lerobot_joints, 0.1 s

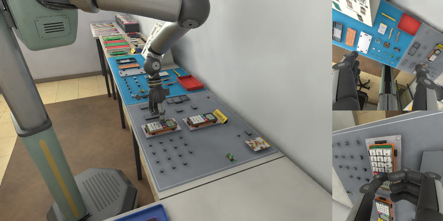R joints 82 43 -126 118 -77 -23 98, 320 -323 41, -11 -34 -93, 32 88 -36, 0, tips 0 -4 146, 23 11 108, 0 11 108, -23 11 108. L joints 130 4 -126 73 -72 47 -115, 593 54 430, 0 0 -100, 0 -100 0, 126, tips 0 76 145, 23 -74 147, 0 -74 147, -23 -74 147. Torso joints 882. Base. Camera -113 -866 557, 54 63 -56, 76 -65 0
{"right_j1.pos": 81.6, "right_j2.pos": 42.7, "right_j3.pos": -125.9, "right_j4.pos": 117.5, "right_j5.pos": -77.0, "right_j6.pos": -22.9, "right_j7.pos": 97.9, "right_grip.pos": 0, "right_thumb_x.pos": 0.0, "right_thumb_y.pos": -4.1, "right_thumb_z.pos": 145.9, "right_index_x.pos": 23.0, "right_index_y.pos": 10.6, "right_index_z.pos": 108.2, "right_middle_x.pos": 0.0, "right_middle_y.pos": 11.4, "right_middle_z.pos": 108.2, "right_ring_x.pos": -23.0, "right_ring_y.pos": 11.1, "right_ring_z.pos": 108.2, "left_j1.pos": 129.7, "left_j2.pos": 3.6, "left_j3.pos": -125.6, "left_j4.pos": 73.3, "left_j5.pos": -71.8, "left_j6.pos": 46.8, "left_j7.pos": -115.4, "left_grip.pos": 100, "left_thumb_x.pos": 0.0, "left_thumb_y.pos": 75.7, "left_thumb_z.pos": 144.9, "left_index_x.pos": 23.0, "left_index_y.pos": -74.0, "left_index_z.pos": 146.6, "left_middle_x.pos": 0.0, "left_middle_y.pos": -74.0, "left_middle_z.pos": 146.6, "left_ring_x.pos": -23.0, "left_ring_y.pos": -74.0, "left_ring_z.pos": 146.6, "t1.pos": 881.7, "forward.pos": 0.0, "left.pos": 0.0, "turn_left.pos": 0.0}

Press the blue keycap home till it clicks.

{"right_j1.pos": 80.1, "right_j2.pos": 43.0, "right_j3.pos": -126.3, "right_j4.pos": 115.5, "right_j5.pos": -74.0, "right_j6.pos": -23.8, "right_j7.pos": 95.4, "right_grip.pos": 0, "right_thumb_x.pos": 0.0, "right_thumb_y.pos": 9.0, "right_thumb_z.pos": 142.9, "right_index_x.pos": 23.0, "right_index_y.pos": 10.7, "right_index_z.pos": 108.1, "right_middle_x.pos": 0.0, "right_middle_y.pos": 11.3, "right_middle_z.pos": 108.0, "right_ring_x.pos": -23.0, "right_ring_y.pos": 11.0, "right_ring_z.pos": 107.8, "left_j1.pos": 129.7, "left_j2.pos": 2.9, "left_j3.pos": -126.0, "left_j4.pos": 72.3, "left_j5.pos": -71.9, "left_j6.pos": 47.5, "left_j7.pos": -115.9, "left_grip.pos": 100, "left_thumb_x.pos": 0.0, "left_thumb_y.pos": 75.7, "left_thumb_z.pos": 144.9, "left_index_x.pos": 23.0, "left_index_y.pos": -74.0, "left_index_z.pos": 146.6, "left_middle_x.pos": 0.0, "left_middle_y.pos": -74.0, "left_middle_z.pos": 146.6, "left_ring_x.pos": -23.0, "left_ring_y.pos": -74.0, "left_ring_z.pos": 146.6, "t1.pos": 879.9, "forward.pos": 0.0, "left.pos": 0.0, "turn_left.pos": 0.0}
